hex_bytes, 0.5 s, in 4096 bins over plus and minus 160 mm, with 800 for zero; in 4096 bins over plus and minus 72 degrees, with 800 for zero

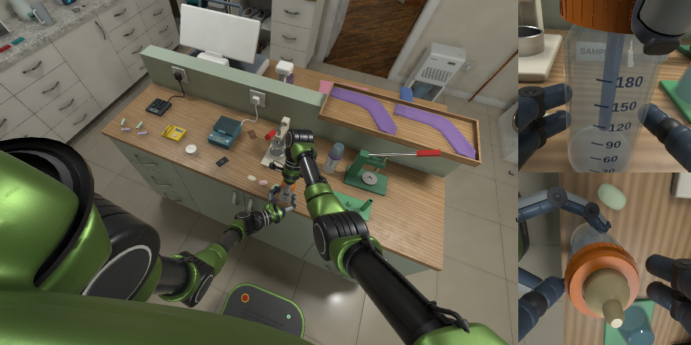R 121 816 457, 4 99 15, 26 -16 95, 62, tips 0 -40 145, 12 39 147, -12 40 146. L 118 901 453, 50 19 84, 86 0 -51, 50, tips 0 35 145, 12 -32 146, -12 -33 146. Base. Camera 948, 0 85 53, 100 0 0

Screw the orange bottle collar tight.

8008008008057FE80D90680081D8008007DE8008007DF800800800800800800800B7F800800800800800800800800800800800800
